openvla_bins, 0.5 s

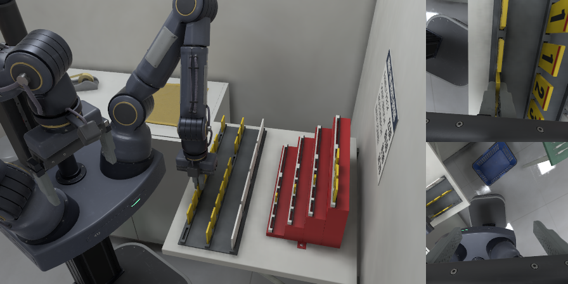R -222 58 713, 5 75 66, -63 54 -56, 110. L -41 129 1260, 5 75 66, 97 13 -22, 4. Base. Camera 978, -6 -75 -66

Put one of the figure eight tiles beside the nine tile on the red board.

128 128 128 128 128 128 255 133 111 113 128 128 128 0 128 128 128
